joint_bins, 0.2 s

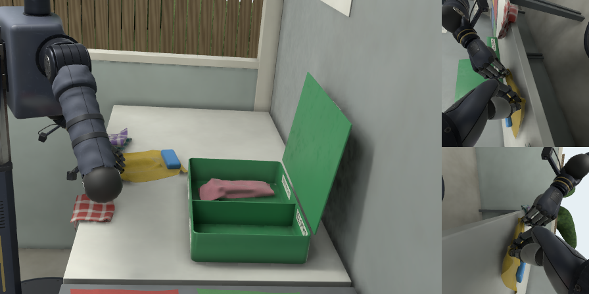R joints 1 50 -74 135 -26 -41 -10, 267 -57 32, 70 2 -71, -3 100 0, 0, tips 16 50 124, 22 63 125, 4 58 126, -12 53 122, -27 56 109. L joints 25 56 -103 136 -40 -50 17, 263 88 31, 70 2 -71, -3 100 0, 0, tips 17 -49 123, 21 -64 125, 4 -53 125, -13 -55 122, -27 -56 109. Torso joints 747. Base. Camera -294 -1586 832, 49 78 -39, 86 -50 8

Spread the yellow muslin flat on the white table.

122 128 128 126 121 130 131 0 128 128 128 128 128 128 128 128 128 128 128 128 128 128 128 123 130 127 127 120 128 131 0 128 128 128 128 128 128 128 128 128 128 128 128 128 128 128 128 128 128 128
